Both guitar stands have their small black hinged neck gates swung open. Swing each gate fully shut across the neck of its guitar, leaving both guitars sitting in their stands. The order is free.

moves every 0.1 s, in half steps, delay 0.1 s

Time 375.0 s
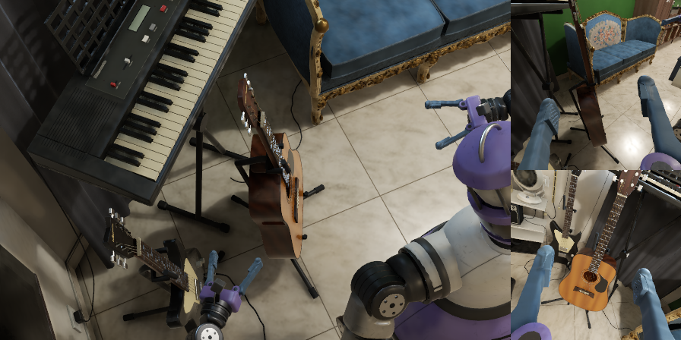C564 R601860457404527489486489598100e709889425 L478862372531519593593474475100e527880285

hold
R500504500 L500504500
R500518500e500518500 L500518500e500518500
R500534500e500536502 L500534500e500536500
R500546500e500544500 L500544500e500544500
R500552500e501544494 L500550500e504544501
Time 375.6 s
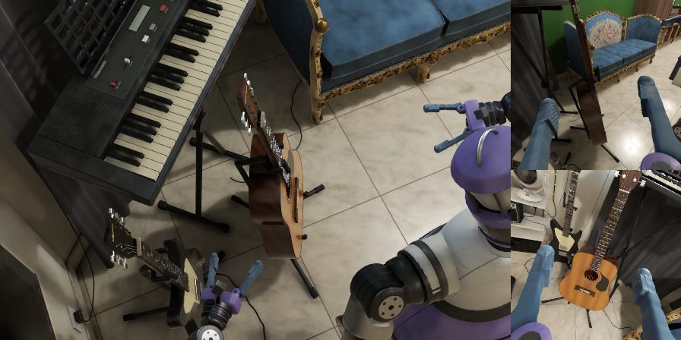C564 R601867457404527489486489598100e709896425 L478869372531519593593474475100e527887285

R500550500e501542494 L500550500e504544501
R500542500e500540498 L500544500e500542500
R500538500e500540502 L500538500e498540500
R500538500e500540502 L500538500e498540500
R500536500e499540504 L500536500e498538500
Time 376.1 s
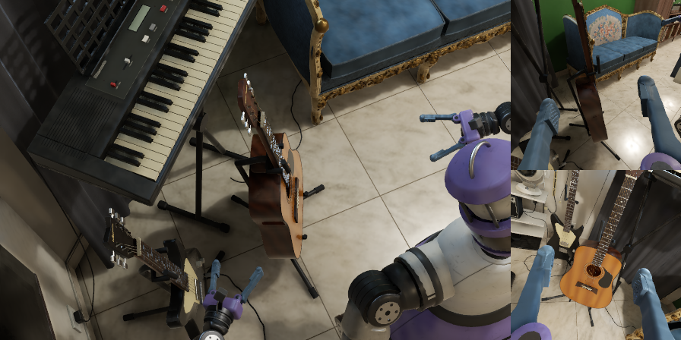C564 R601880457404527489486489598100e709907424 L478882371531519593593474475100e527898285

R500526500e499536508 L500526500e494536499
hold
hold
L500500500
hold
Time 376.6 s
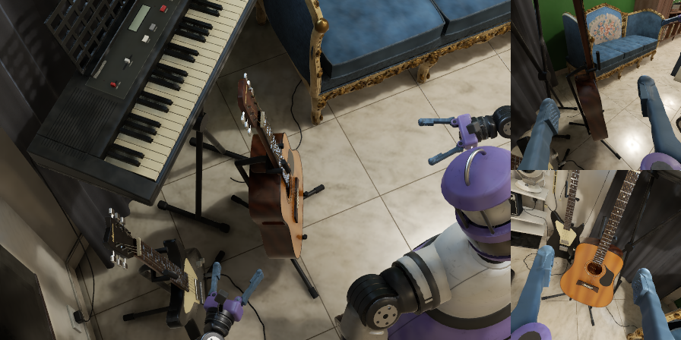C564 R601882457404527489486489598100e709912425 L478884372531519593593474474100e526903285

hold
hold
Le498480479
Le497460463
Le495454462
Le495454464
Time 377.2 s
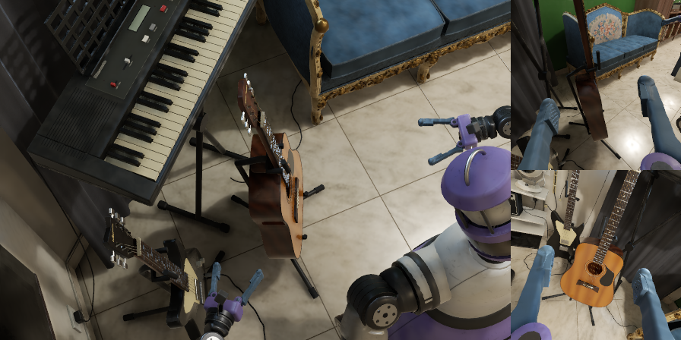C564 R601882457404527489486489598100e709912425 L478884372531519593593474474100e526896279

R496502501500500500460 L496502501502498498460e497464473
R482506501500500500460 L480508508509488496460e508506501
R465510502498500500460 L462516517516476493460e521548528
R444514504496500499460 L450520527522464490460e537566540
R432516503498500500473 L447520533526454491468e549564542
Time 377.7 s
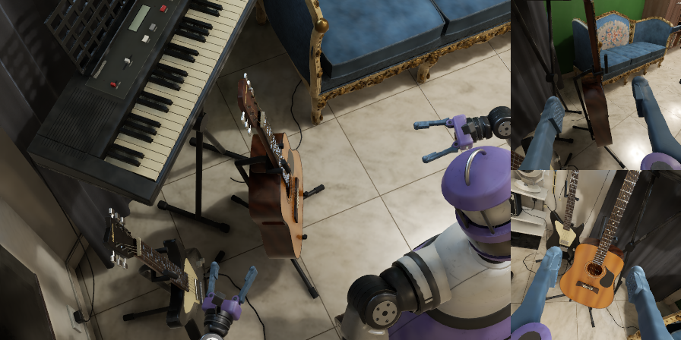C564 R596884457404527489486490598061e703913428 L472887374519510598595472484063e529900281

R430520503498502500500 L449520531526446493500e560558540
R430520503 L452522526522444492500
R431520501 L455528520516444491500
R431522501500502502500 L457534514512442490500
R431524501 L460542507508442491500
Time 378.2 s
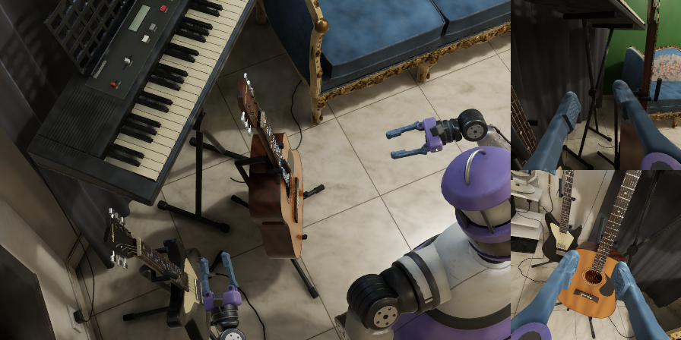C564 R576889458404527489486491599044e687917431 L458893382470491595590463525044e545913291

R431526499502502502500 L463548501506444491500
R431528499501502504500 L470546498505446495500
R433528499503504505500 L476540496502448498500
R433530498 L485530493502448502500e488484477
R433530498503502505500 L490522490499450506500e478490486
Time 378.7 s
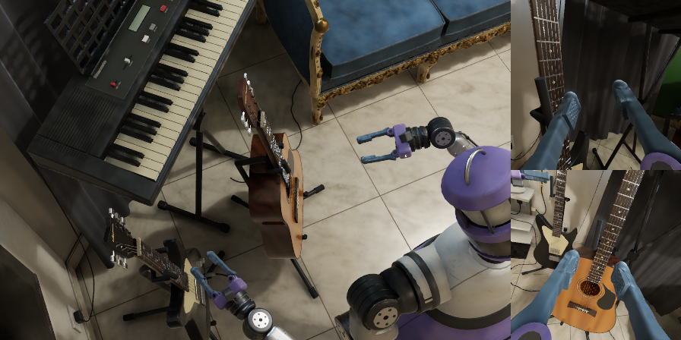C564 R557897459403524492489490599044e672919429 L450905382427489567564458564044e552915294

R433530498503502505500 L488524490493448503500e482506511
R433530498503502505500 L486526489486448497500
R435530498503500505500 L487530491478450490500
R435534498503500505500 L489532496473450483500
R435534500501500504500 L492528499472452478500
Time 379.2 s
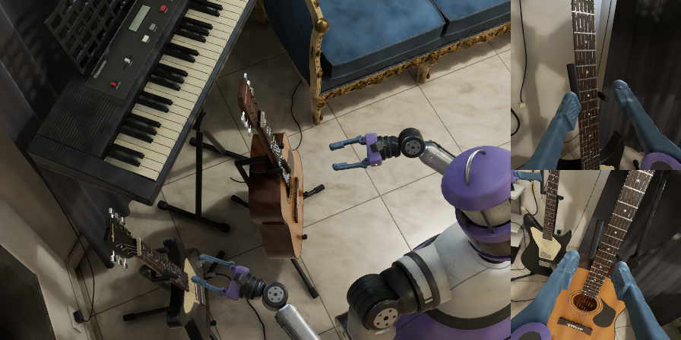C564 R538905458402520492489486598044e658919427 L447912380404496527526468591044e548921304

R439532499501500504500 L496520499474456477500
R451524499502498502500 L500508500479464482500
R467516500 L500502498488476488500
R485506501 L500500498495488493500
hold
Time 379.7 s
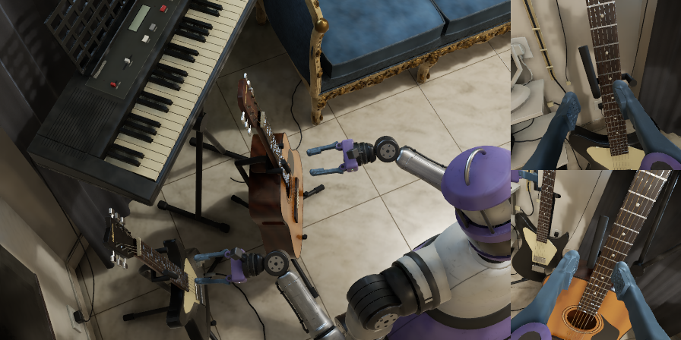C564 R525912458402518491489485598044e649916426 L446915380401514494492484598044e546927321

hold
hold
Re505500505
Re512494523
Re519486538
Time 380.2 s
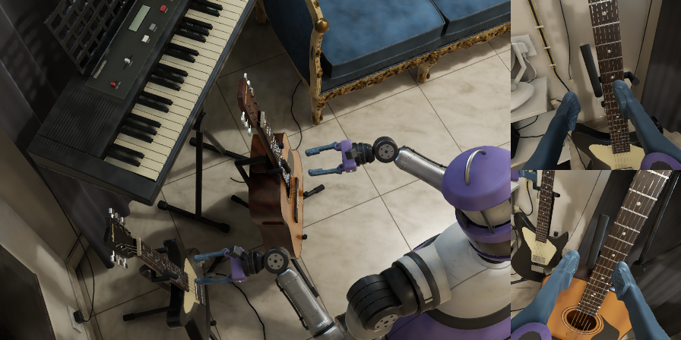C564 R525912458402518492489485598044e650916428 L447915380401515493491484598044e546927321

Re522480543
R500500500e520478543
R488504498e502480531 L486502497
R468508496e476486510 L467504494500498502500e474498499
R452510495e454488493 L449506490e463496503
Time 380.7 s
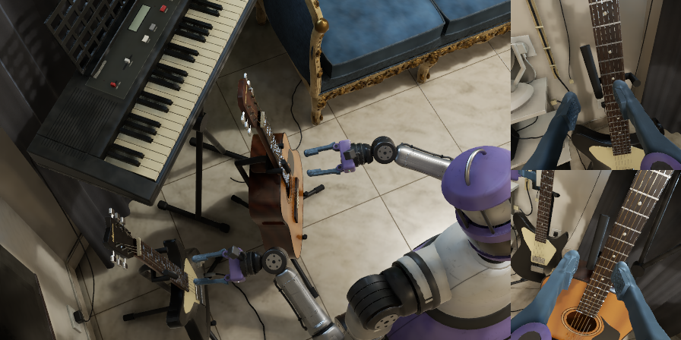C564 R522913458402518492489485598044e651911437 L443916380401514492490484598044e544926321

R440510493e441484487 L437508490e458494504
R444508493e447480492 L441508491e462494507
R454510493e458480496 L452508493500500500500e470494507
R470508498e472484499 L468506496e479496504
R480504498500500500465e483488503 L480504498500500500464e485498503
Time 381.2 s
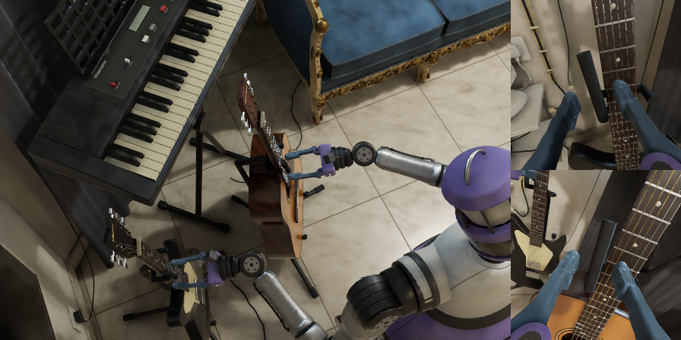C564 R509915456402518491489485598044e639906435 L429918378401514492490484598044e535925322

R490502500e491492504 L490500498
R496500499 L496500499
hold
hold
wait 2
R502500502494502501500 L502500502492500499504
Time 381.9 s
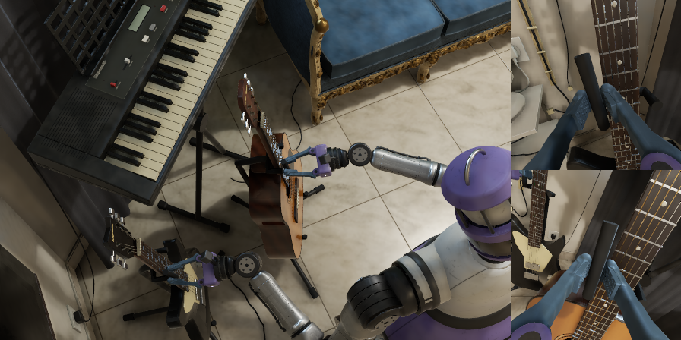C564 R507915456402518492489485598014e637905435 L428918378401513492490484598014e534925323

R501500506482504501500 L501500506482502499500
R502498513465506502500e501496506 L500500512466506496500
R501500518451508503500e499494506 L499500518451508493500
R502500521442510503500e499496504 L498502522442508493500
R502502523442510503500e500498502 L497504524442510493500
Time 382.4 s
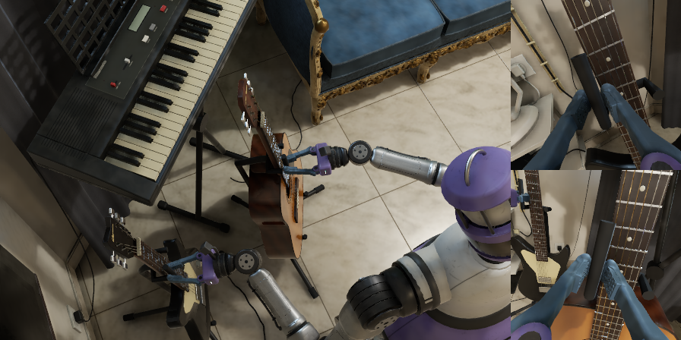C564 R507915459401512491494518598015e637905436 L427918380401514490493517598015e528923322

R504506523442510503500e498500500 L499506524442510493500
R504508523443512501500e500498500 L500510522442510493500
R504510523443512501500e500500500 L500512522442510493500
R504512523441510501500e501498504 L500514520443510491500
R504516521441510501500e503500505 L501516518443510491500
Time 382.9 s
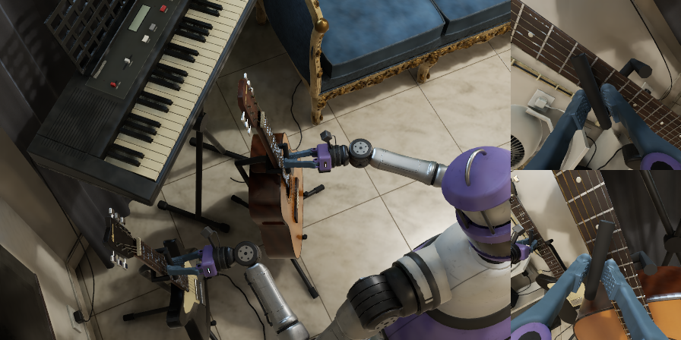C564 R508917463400505495499564577015e636904435 L427919385402514490501564577015e520920321

R504518521443512501500e504500503 L501518518441510491500
R505520519443512501500e504500501 L501520516441510491500
R505522517443510501500e504500501 L501522515443510491500
R505524515441510501500e504502501 L502524511443510491500
R506524513441510501500e506502499 L502524509441510491500
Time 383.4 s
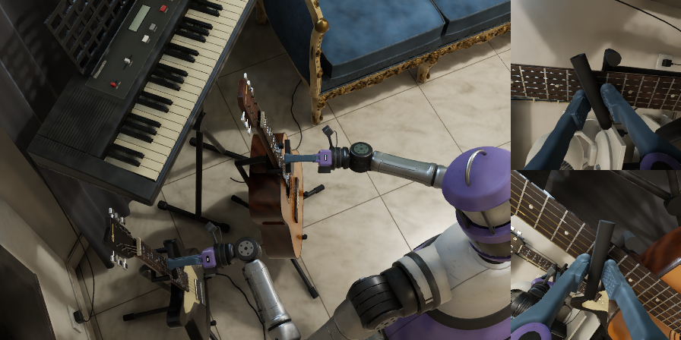C564 R509920466400500502501594534015e636905435 L427923388402514490510593534015e513916320

R506524511445510500500e506502501 L503524507445508490500
R506524509451508499500e506502503 L503522505451506491500
R505522507462508499500e506502503 L504520503459506492500
R505520505470506498500e505500505 L504518501469504494500
R505518505478504498500 L504514501478504496500
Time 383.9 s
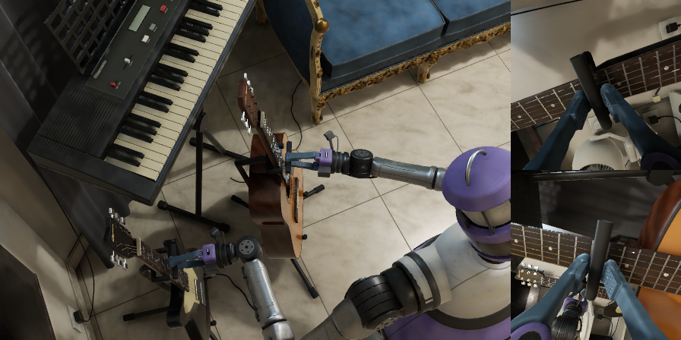C564 R509923467400499509499600496016e637905435 L428926388402514489515599495016e509913319

L504514501487502495490
hold
hold
hold
hold
R504510503496500497511 L502506500498500498511
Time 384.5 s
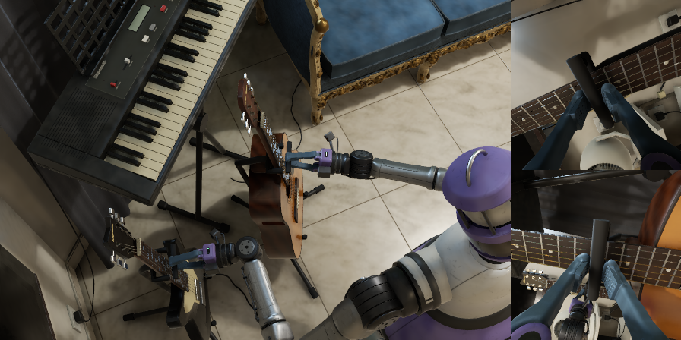C564 R509923467400499509499600493017e637905435 L428926388402514489515599492017e508913319

R502502500500500500500 L500500500500502500500
R504502499 L502498500
R505496497 L506498501
R517498497 L518496503
R533498498e540520502 L534494504
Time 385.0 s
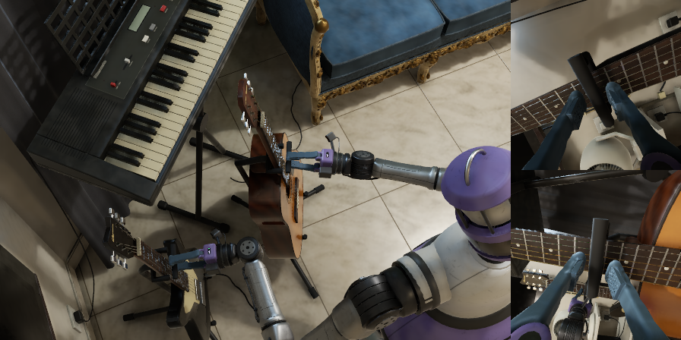C564 R511923466400499509499600493028e640907435 L429926389401514490515599492028e509913318

R555498498e564526506 L554488506
R574498496500500500540e585524514 L572486508500498500540
R591494491500500500540 L590480511500498500540e527514497
R596490490500500500540 L595478512500500502540e529516499
R577492492500498500538 L577480511500500502531e524514503
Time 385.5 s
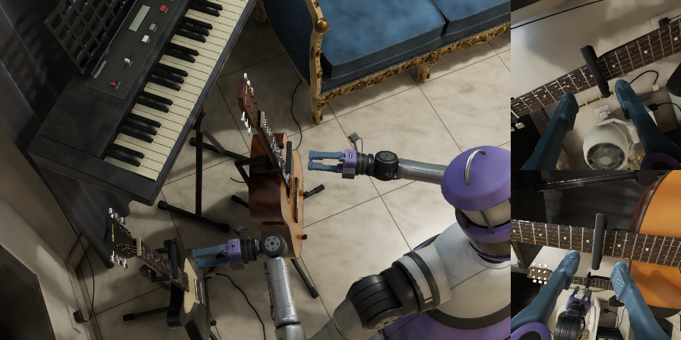C564 R532921465401500510499600493066e664912439 L450921391401514490515599492070e516916317

R550494495500498502500 L550488505
R525498499 L522494502
L508500501
hold
hold
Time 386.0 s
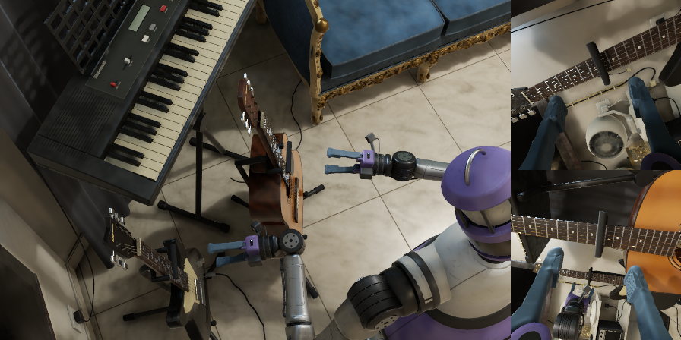C564 R539921464400499509499600493080e671913439 L457920392401514490514599492080e518918318

R500500500
hold
hold
R500500500
hold
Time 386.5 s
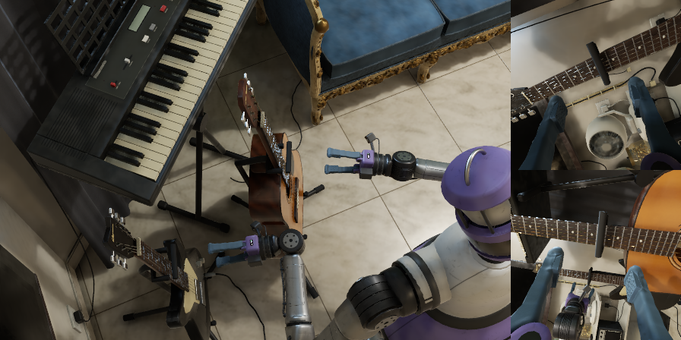C564 R539921464400499509498600493080e671913439 L457920392401514490514599492080e518918318

hold
hold
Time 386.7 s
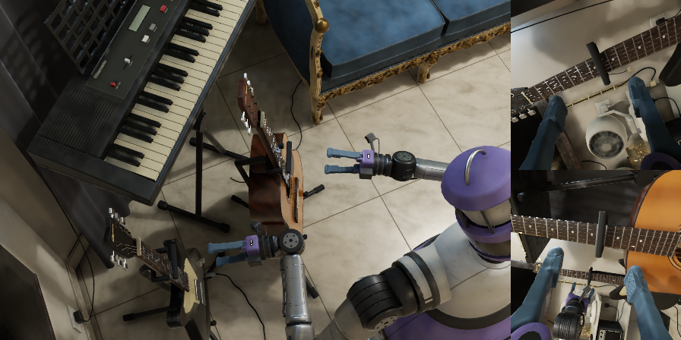C564 R539921464400499509498600493080e671913439 L457920392401514490514599492080e518918318

hold
hold
hold
hold
hold
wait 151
done
